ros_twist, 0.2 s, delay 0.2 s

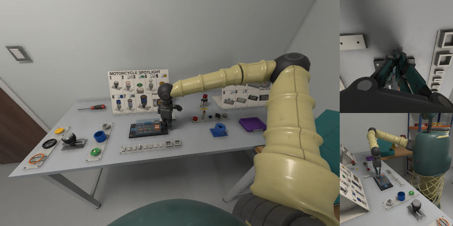R 606 -185 33, 0 -1 -100, -84 54 -1, 8. Base. Head -20 39. Camera 131 -30 533, 73 -27 -63, -34 -94 0

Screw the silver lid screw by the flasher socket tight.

twist: {linear: {x: -0.016, y: 0.033, z: 0.002}, angular: {x: 0.00, y: -0.01, z: -1.86}}
gripper: {position: 0.000}
cmd_vel: {linear: {x: 0.000, y: 0.000}, angular: {z: 0.00}}
head: {pan: 0.00, tilt: 0.00}
